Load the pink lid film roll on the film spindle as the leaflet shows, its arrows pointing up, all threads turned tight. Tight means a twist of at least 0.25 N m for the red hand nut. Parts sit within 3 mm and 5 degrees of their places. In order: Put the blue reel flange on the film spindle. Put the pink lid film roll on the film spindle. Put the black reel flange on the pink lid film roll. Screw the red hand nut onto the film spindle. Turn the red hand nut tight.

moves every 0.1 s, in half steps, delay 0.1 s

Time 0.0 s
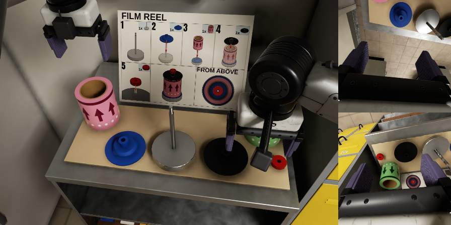C549 R533613326500600500401500515094e595580273 L447592374500600500599500485094e385559323

hold
B500504500
B500516500
B500531500
B500545500
B500555501
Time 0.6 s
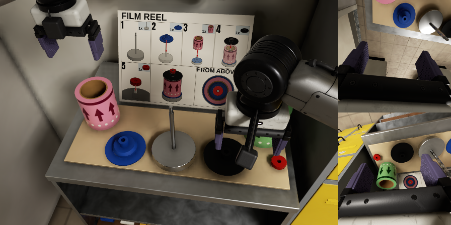C549 R523613327500600500401500515094e584580274 L437592376500600500599500485094e374559325

B501561500
B501561500
B500556500
B500546501
B500533500
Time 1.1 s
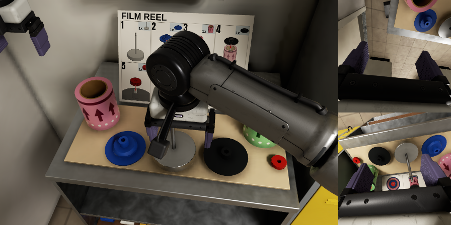C549 R493613332500600500401500515094e555580279 L407592380500600500599500485094e345559329

B500517500
hold
hold
hold
hold
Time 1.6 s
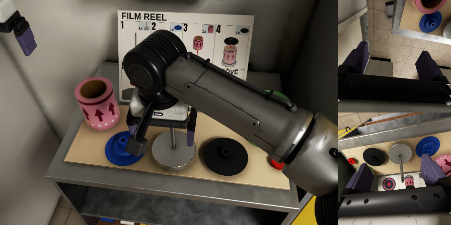C549 R490613333500600500401500515094e551580280 L404592381500600500599500485094e341559330

hold
hold
hold
R490510503492476501476 L484500476
R479522507482452501500 L467500452
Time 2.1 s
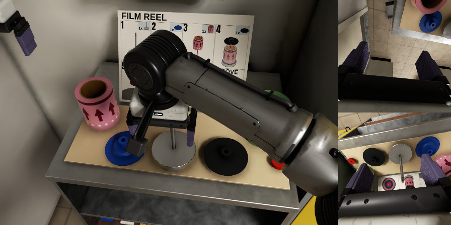C549 R489614333500600498400500510094e550580281 L402592379500600500599500485094e339559330

R469534511475430497500 L455500438
R467538513473418494500e454508557 L457500440
R469540512470412490500e442476559 L467500450
R470540514472412486500e433448556 L477500465
R470538518475412481500e425438553 L487498482
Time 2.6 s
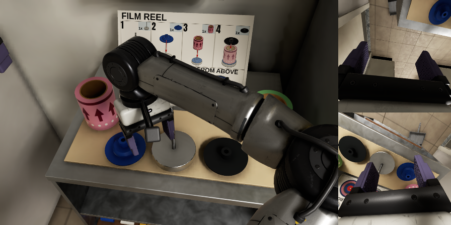C549 R481623336516596478419500442070e537577295 L393592366500600500599500485094e324558325

R473538520478412477500e419448552
R473536520484412474500e418454546 L500500498
R473536522488412471500e423470541
R471536524491410469500e429488539
R469538527495410468500e436498533
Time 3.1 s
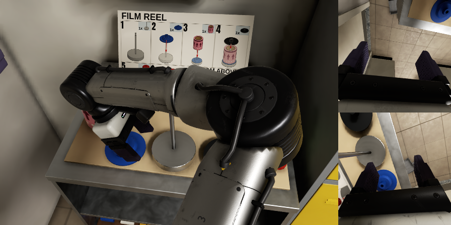C549 R474633342553585492485500401070e517568307 L393592365500600500599500485094e323558324

R466536529502412469500
R466536529508412471500
R464536531512412472500
R462536532516410473500e472510514
R458536530521412475500
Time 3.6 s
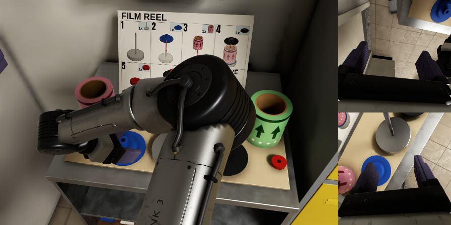C549 R465643350559567545561500421070e505569312 L393592365500600500599500485094e323558324

R456536529523414478500
R457532524524420484500e515536504
R462528520521430491500e546562497
R474522514518448495500e551566493
R483514510512466498500e539546492
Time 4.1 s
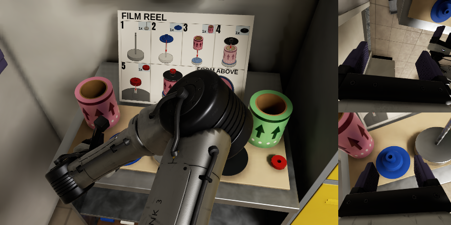C549 R455651356523548585597499474070e509579313 L393592365500600500599500485094e323558324

R491506505506482501500e523528493
Le500494498
hold
hold
hold
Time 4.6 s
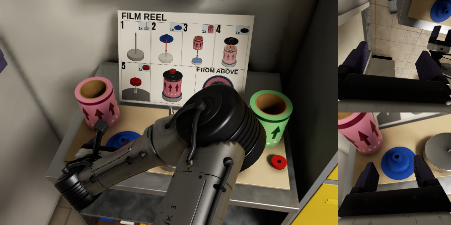C549 R453651356516546588598500482070e512582312 L393592365500600500599500485094e323558324

hold
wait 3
R505514518502500500478e508528499
R507530533e514552498
R510540541e512552498
R508538539e500532502
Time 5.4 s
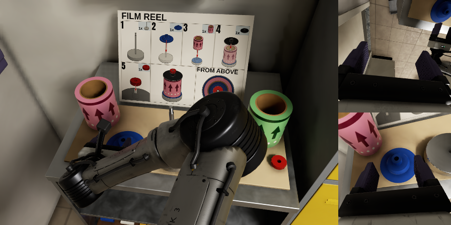C549 R454655361516545588598500482069e514589312 L393592365500600500599500485094e323558324

R508540539e495526505 Le500498500
R508538539e498538500 Le500496500
R507534535e506544497
R506528527e505538495
R502516514
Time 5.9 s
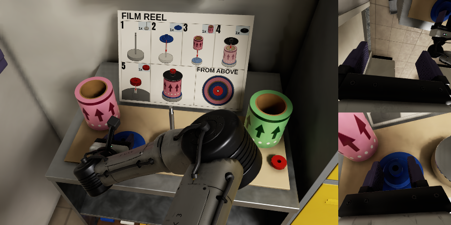C549 R456665371516545588598500482048e514599312 L393593365500600500599500485094e323558324

R501504506500500500500
hold
R500500498500500500460
R500498500500500500460
R500498500500500500460
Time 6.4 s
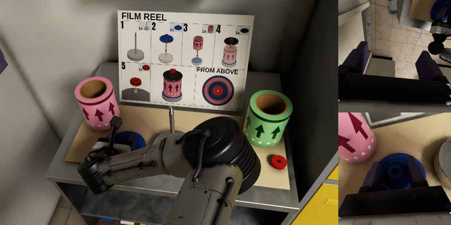C549 R456666372516545588598500482047e514599312 L393592365500600500599500485094e323557324

R500500500500500500460
R500500500500500500466
hold
hold
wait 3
R500482500
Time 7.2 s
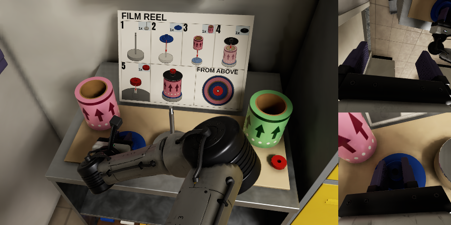C549 R456666372516545588598500482028e514599312 L393592365500600500599500485094e323557324

R502460500
R506430501
R512410500
R516396498
R520394497e529424478
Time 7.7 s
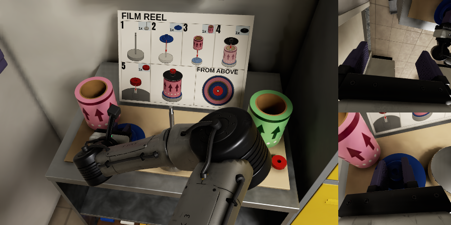C549 R458651372516545588598500482028e519587309 L393592365500600500599500485094e323557324

R520394497e529422474
R520394499
R520394497
R524396497
R542410494
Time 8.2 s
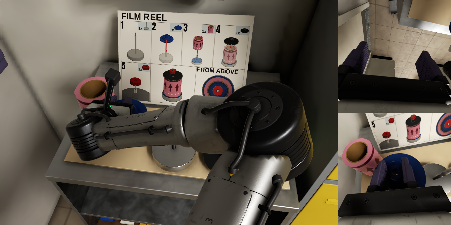C549 R463623371516545588598500482028e527569301 L393592365500600500599500485094e323557324

R563426491
R585456488e565478434
R597482484e571496429
R595498484e569510430
R583502486e558516437
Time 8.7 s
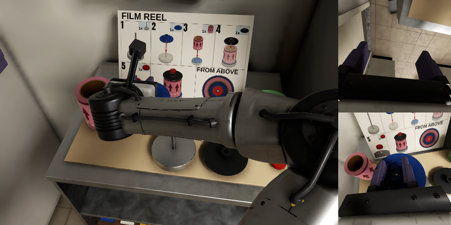C549 R482611368516545588598500482028e543565285 L393592365500600500599500485094e323557324

R557512492e537516460
R530520496
R510516499
hold
hold
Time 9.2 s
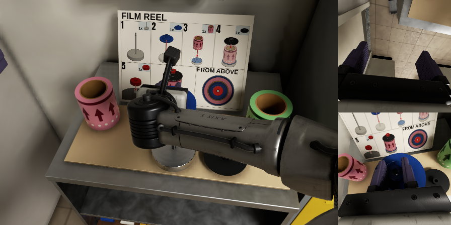C549 R493614366516545588598500482028e548568279 L392592365500600500599500485094e323557324

hold
R500500502
R500502502
R500506502
R500508502
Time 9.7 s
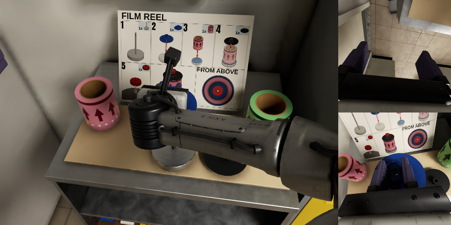C549 R493614366516545588598500482028e548569280 L393592365500600500599500485094e323557324

R500510502
R500512500
R500512500
R500512500
R500510500
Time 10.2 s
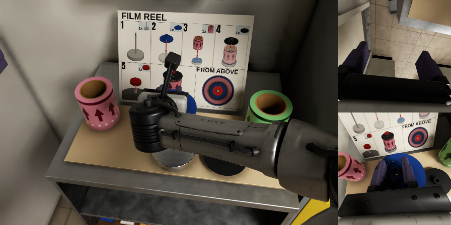C549 R493617366516545588598500482028e548570280 L393592365500600500599500485094e323557324

R500510500
R500510500
R500512500
R500512500
R500512500
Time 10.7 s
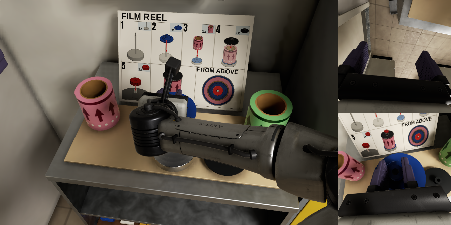C549 R493620366516545588598500482028e548572281 L393592365500600500599500485094e323557324

R500510500
R500510500
hold
R500500500
hold
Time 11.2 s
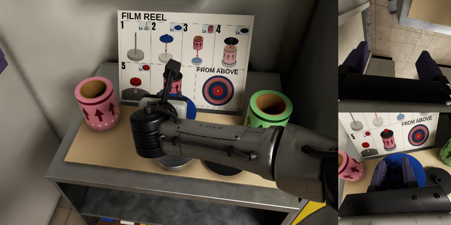C549 R493621366516545588598500482028e548572281 L393592365500600500599500485094e323557324

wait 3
R500498500
hold
R502500502
hold
R500502502
hold
R498500500
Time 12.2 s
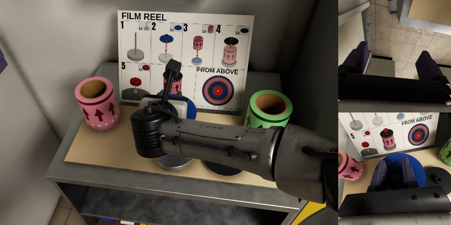C549 R493621366516545588598500482028e548572281 L393592365500600500599500485094e323557324

R498500498
R500500498
hold
R502500500
R504500501
hold
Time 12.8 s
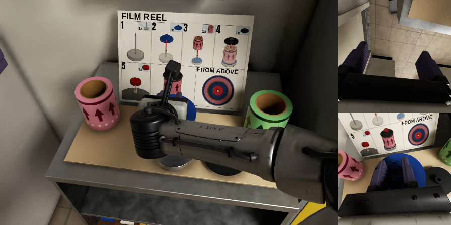C549 R493621366516545588598500482028e548573281 L393592365500600500599500485094e323557324

R502500502
R501500504
R499502504
R500502502
R500504500
R500508500
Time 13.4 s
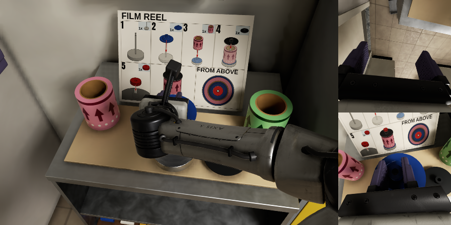C549 R493621366516545588598500482028e548573281 L393592365500600500599500485094e323557324

R500510500
hold
hold
hold
R500526500
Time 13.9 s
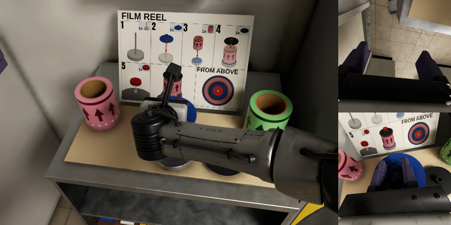C549 R493623366516545588598500482028e548574282 L393592365500600500599500485094e323557324

R500552500
R500570500
R500570500
R500572502
R500572502e494538515
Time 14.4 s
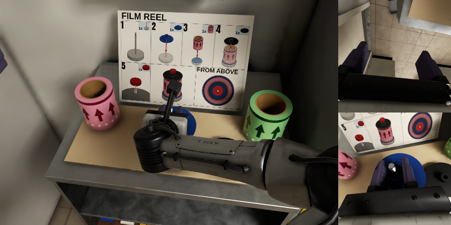C549 R493637366516545588598500482028e547584285 L393592365500600500599500485094e323557324

R500572502e492536515
R502572502e490536516
R502562502e490536514
R500548502
R500534502
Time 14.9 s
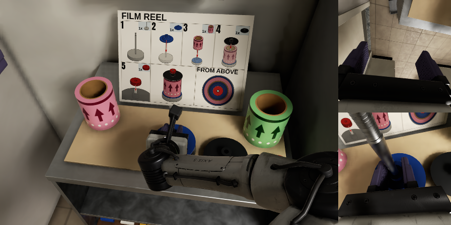C549 R493655366516545588598500482028e545593289 L392592365500600500599500485094e323557324

R502522502
R502510502
hold
hold
R500498500
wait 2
